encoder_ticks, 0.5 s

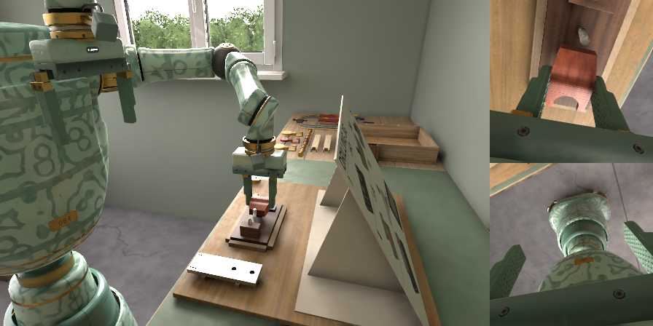R joints 134 15 -97 109 154 -99 120, 347 -5 301, 0 0 -100, 0 -100 0, 110. L joints 100 48 -108 100 115 -89 -1, 491 256 67, 0 1 -100, -98 -19 0, 43. Torso joints 323. Base. Camera 760 -292 417, -45 81 -39, 88 47 -3
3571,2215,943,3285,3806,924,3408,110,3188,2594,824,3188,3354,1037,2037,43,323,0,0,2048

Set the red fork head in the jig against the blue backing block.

3571,2216,943,3285,3806,924,3408,110,3175,2600,825,3195,3330,1054,2030,34,323,0,0,2048
